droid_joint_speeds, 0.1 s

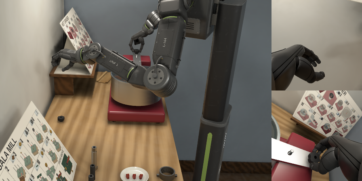R joints 32 70 -69 135 18 -65 72, 381 -223 250, -2 0 -100, 100 7 -2, 23, tips 10 22 104, 21 58 105, 6 58 105, -8 34 48, -18 34 44. L joints -14 39 -1 121 3 -34 36, 500 309 304, 58 0 -82, -82 0 -58, 22, tips 12 -22 104, 18 -57 106, 3 -57 106, -11 -58 102, -23 -59 92. Torso joints 924. Base. Camera -277 1420 795, 34 -85 -40, -92 -39 5

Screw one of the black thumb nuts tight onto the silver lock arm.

[0.11, 0.36, -0.09, -0.04, 0.27, 0.97, -0.94, 0.71, -0.010, -0.014, 0.001, 0.000, 0.000, 0.000, 0.000, 0.000, 0.000, 0.000, 0.000, 0.000, 0.000, 0.000, 0.000, -0.01, -0.01, 0.00, 0.01, -0.01, 0.00, 0.00, 0.72, 0.000, 0.000, 0.000, 0.000, 0.000, 0.000, 0.000, 0.000, 0.000, 0.000, 0.000, 0.000, 0.000, 0.000, 0.000, 0.001, 0.000, 0.000, 0.00]
